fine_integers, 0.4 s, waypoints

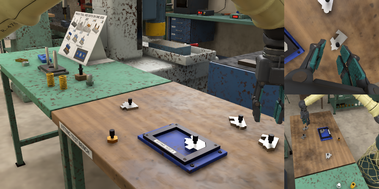R 750 -687 99, -1 0 -100, 44 -90 -1, 40. Camera 11 -863 406, 73 59 -35, 63 -78 -1
75026,-68710,9870,-30582,-7029,158,3967

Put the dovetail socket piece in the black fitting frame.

76385,-70153,8253,-30687,-6917,68,3968
